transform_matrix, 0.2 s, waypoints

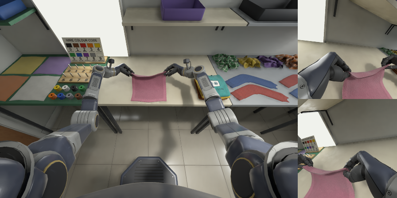R 710 -116 871, 1 82 -57, 100 0 2, 0, tips 14 39 124, 20 54 125, 4 54 125, -13 49 122, -28 51 109. L 709 119 871, 1 -82 -57, -100 1 -2, 0, tips 8 -40 124, 18 -48 125, 3 -52 127, -13 -47 122, -28 -48 109. Base. Head 0 55. Camera 108 0 1406, 57 0 -82, 0 -100 0
right matrix: -0.012 1.000 0.014 0.710 0.569 -0.005 0.822 -0.116 0.822 0.018 -0.569 0.871; gripper: 0.000; thumb: 0.014 0.039 0.124; index: 0.020 0.054 0.125; middle: 0.004 0.054 0.125; ring: -0.013 0.049 0.122; little: -0.028 0.051 0.109
left matrix: -0.022 -1.000 0.008 0.709 -0.575 0.006 -0.818 0.119 0.818 -0.023 -0.575 0.871; gripper: 0.000; thumb: 0.008 -0.040 0.124; index: 0.018 -0.048 0.125; middle: 0.003 -0.052 0.127; ring: -0.013 -0.047 0.122; little: -0.028 -0.048 0.109
base: 0.000 0.000 0.000
head: 0.002 0.958

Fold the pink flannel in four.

right matrix: -0.071 0.996 0.054 0.703 0.569 -0.004 0.822 -0.116 0.819 0.089 -0.567 0.866; thumb: 0.017 0.058 0.116; index: 0.020 0.043 0.121; middle: 0.004 0.049 0.123; little: -0.028 0.052 0.109
left matrix: -0.076 -0.996 0.052 0.704 -0.575 0.001 -0.818 0.120 0.815 -0.092 -0.573 0.865; thumb: 0.017 -0.064 0.115; index: 0.019 -0.036 0.120; middle: 0.005 -0.042 0.122; ring: -0.012 -0.047 0.121
